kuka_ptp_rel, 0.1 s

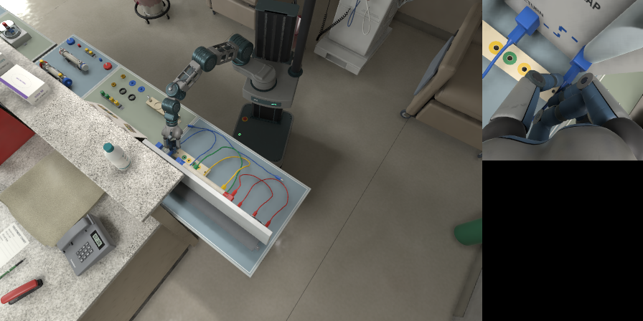R joints 109 -81 61 57 -19 33 101, 605 -369 873, 53 3 -85, -34 -91 -24, 2, tips 0 -10 158, -16 0 125, 0 10 158, 23 0 95. Torso joints 584. Base. Camera 1149 227 2247, -39 -14 -91, -29 96 -3

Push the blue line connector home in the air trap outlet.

PTP_REL {A1 0.41, A2 -0.42, A3 -0.07, A4 0.33, A5 0.06, A6 -0.26, A7 -0.10}
GRIP(0.0)
SET_thumb({thumb_x 0.0, thumb_y -1.8, thumb_z 0.1})
SET_middle({middle_x 0.0, middle_y 12.2, middle_z 6.8})
